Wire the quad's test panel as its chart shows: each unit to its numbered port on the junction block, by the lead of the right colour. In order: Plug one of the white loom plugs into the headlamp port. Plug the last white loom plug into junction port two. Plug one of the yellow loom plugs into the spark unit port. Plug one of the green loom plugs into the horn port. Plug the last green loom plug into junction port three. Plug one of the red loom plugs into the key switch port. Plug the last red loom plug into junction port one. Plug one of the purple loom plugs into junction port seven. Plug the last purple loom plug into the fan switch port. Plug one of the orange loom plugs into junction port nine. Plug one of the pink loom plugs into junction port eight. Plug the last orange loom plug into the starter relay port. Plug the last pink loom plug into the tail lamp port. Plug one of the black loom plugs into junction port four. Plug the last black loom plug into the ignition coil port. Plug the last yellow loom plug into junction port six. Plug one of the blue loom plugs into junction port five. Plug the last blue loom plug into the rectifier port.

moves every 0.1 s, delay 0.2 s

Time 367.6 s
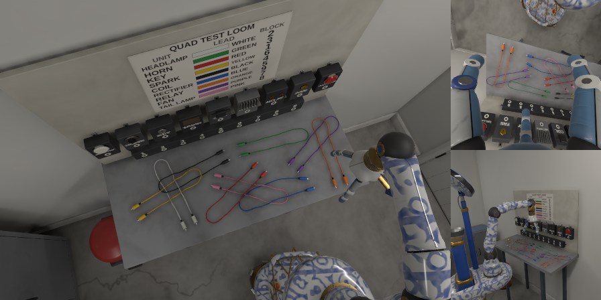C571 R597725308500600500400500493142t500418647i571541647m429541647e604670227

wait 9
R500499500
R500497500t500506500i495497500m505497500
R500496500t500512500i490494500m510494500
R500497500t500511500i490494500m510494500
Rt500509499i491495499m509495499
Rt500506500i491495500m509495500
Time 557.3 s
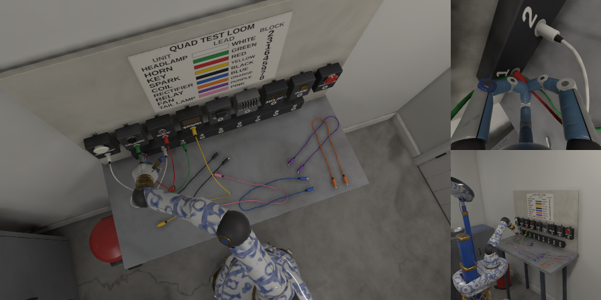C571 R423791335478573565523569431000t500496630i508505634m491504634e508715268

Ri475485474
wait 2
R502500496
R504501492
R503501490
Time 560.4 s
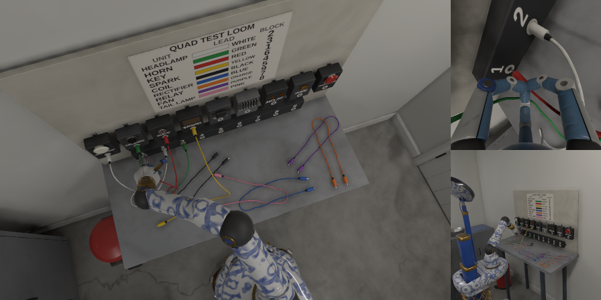C571 R425790333478575562525566429000t500495631i508504634m491503635e510713268

R498502503
R499501503
R500499503
R500499503i474486473
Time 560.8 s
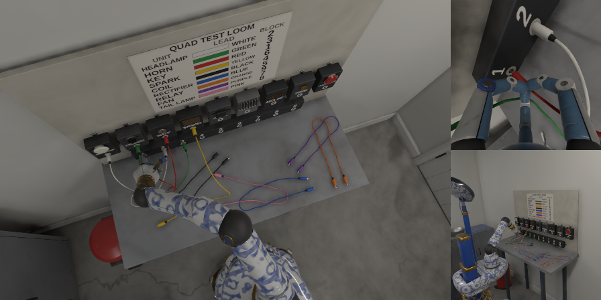C571 R424791334478575562525566429000t500495630i508504634m491503635e509714268

hold
hold
R499500505
R499500507
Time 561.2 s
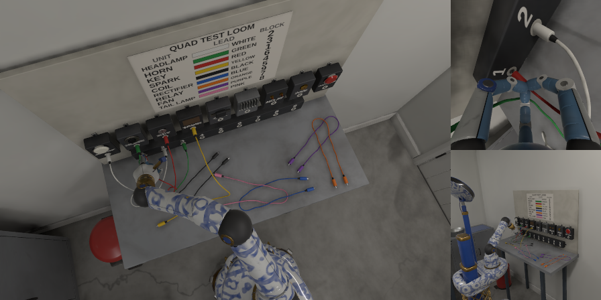C571 R424791334478575562525566429000t500495631i508504634m491503635e509714268

R499500507m526486472
R499500507
R499500507i474485473
R499500508501500501500
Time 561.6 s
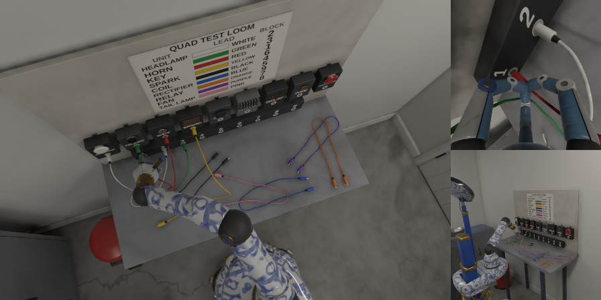C571 R424791335478575562525566429000t500496630i508505634m491504635e509715269

hold
R500500508
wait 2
R501500505
R502500503
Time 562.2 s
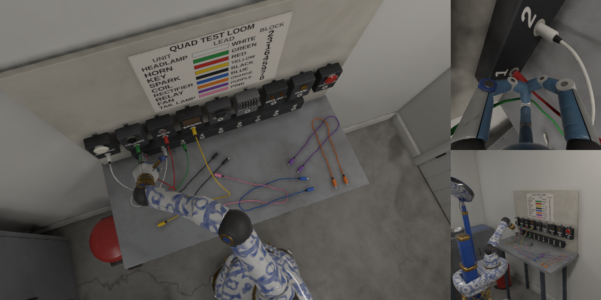C571 R423791335477575562525566429000t500496630i508506634m491504635e509715269

R502501502
hold
Rm527486472
hold
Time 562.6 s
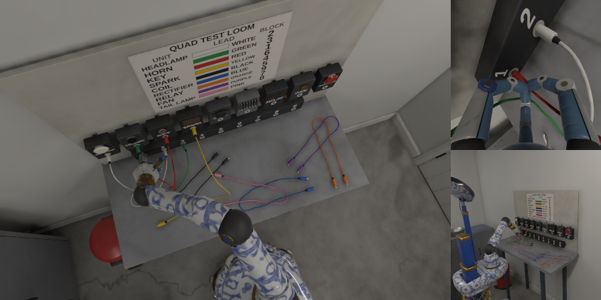C571 R424791335477575563525567430000t500496631i508505634m491504635e509714269

R501500502
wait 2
R501499502
R502498503
R502497504
R502498505
R501498507
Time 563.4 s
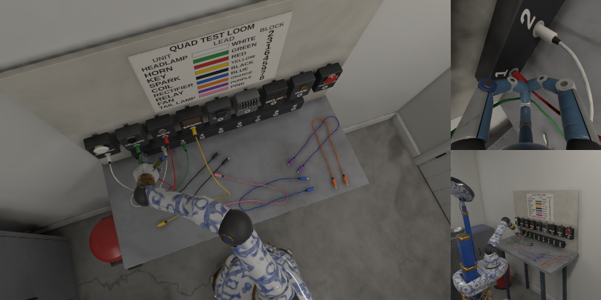C571 R424790335477575563525567430000t500496631i508505634m491504635e510714269

R500499508
R499501508
R499502507
R499503506i474484473
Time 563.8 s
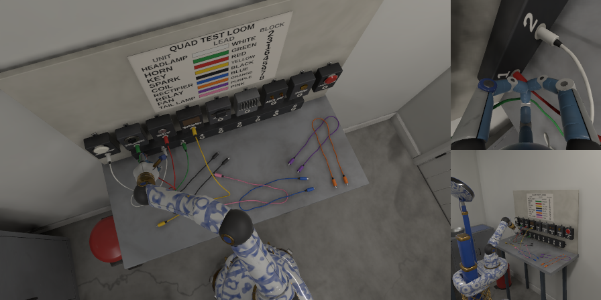C571 R424790336477575562525566429000t500496631i508505634m491504635e509715269

R498504506
R497505506
R497506506
hold
